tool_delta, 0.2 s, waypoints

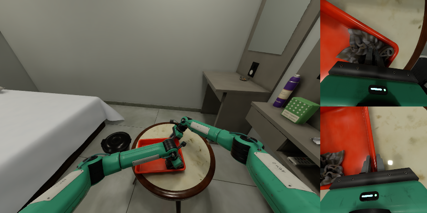R 77 675 586, -57 82 -6, -6 3 100, 17. L 105 688 390, 26 96 10, 39 -1 -92, 9. Base. Head 0 32. Camera 1184, 0 53 85, 100 0 0

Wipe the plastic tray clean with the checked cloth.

R500503502496500499483 L494485505500504500496 B500500500
